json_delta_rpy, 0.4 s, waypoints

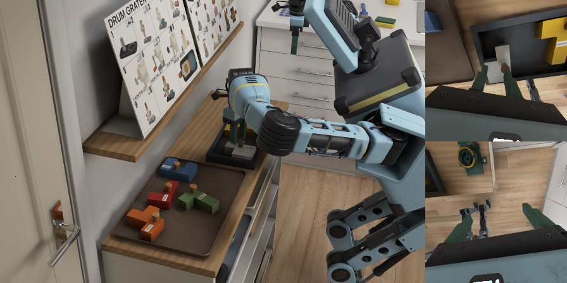R 359 -342 236, 0 0 -100, 0 -100 0, 110. L 506 111 87, 1 0 -100, -50 -87 0, 36. Base. Camera 340 1582 1010, 14 -83 -54, -98 -17 1

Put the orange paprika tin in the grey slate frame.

{"right": {"position": {"x": 0.0, "y": 0.9, "z": 0.1}, "rotation": {"roll": -0.1, "pitch": 0.0, "yaw": 0.0}}, "left": {"position": {"x": 52.8, "y": 129.7, "z": 6.9}, "rotation": {"roll": -3.5, "pitch": -5.5, "yaw": 13.4}}, "base": {"forward": 0.1, "left": 0.2, "turn_left": 0.0}}
